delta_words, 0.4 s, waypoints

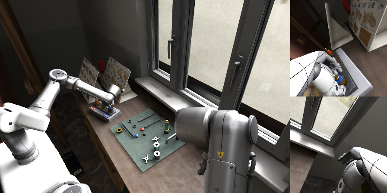R 193 466 307, 0 100 1, 96 0 27, 104, tips 9 -10 133, 25 112 135, 7 113 135, -11 113 131. L -319 824 1047, 0 100 0, 75 0 -66, 36, tips 14 -25 134, 26 -77 135, 7 -76 135, -11 -43 71. Base. Camera 1690, -3 57 82, 100 5 0

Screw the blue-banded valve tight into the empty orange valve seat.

R right 1 down 1 away 1 tipaway 0 L right 1 tipaway 0 close 10t501495500i500505500m500505500r500500500 B500500500
